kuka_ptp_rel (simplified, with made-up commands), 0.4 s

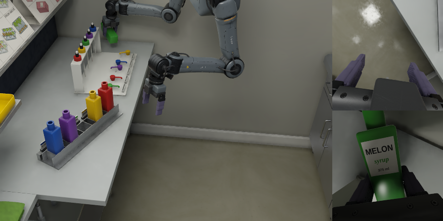R joints 10 13 27 80 -1 -82 -134, 473 -549 104, 14 -20 -97, -95 -31 -7, 56. L joints -18 3 9 124 20 -98 -2, 342 352 164, 16 7 -99, 42 -91 0, 94. Torso joints 580. Base. Camera 547 1734 1183, -15 -79 -60, -98 18 1

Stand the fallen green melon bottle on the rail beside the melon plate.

R: PTP_REL {A1 -16.47, A2 2.61, A3 -9.27, A4 14.42, A5 8.52, A6 12.63, A7 1.85}
R: GRIP(46.4)
